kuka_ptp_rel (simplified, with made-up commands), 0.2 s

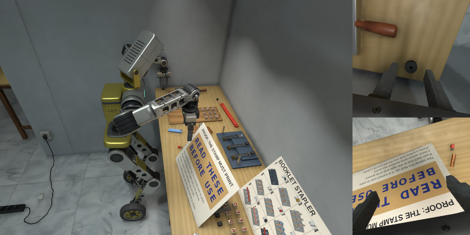R joints 3 124 20 112 130 -96 29, 317 -340 324, 0 0 -100, 0 100 0, 110. L joints 48 109 -69 105 98 -68 88, 263 544 64, 0 0 -100, -100 -2 0, 43. Torso joints 365. Base. Camera 154 -1091 1009, 11 77 -63, 99 -11 4

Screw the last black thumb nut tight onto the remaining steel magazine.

L: PTP_REL {A1 -0.92, A2 -0.94, A3 -2.09, A4 -1.22, A5 -0.52, A6 2.80, A7 -0.66}
L: GRIP(38.9)
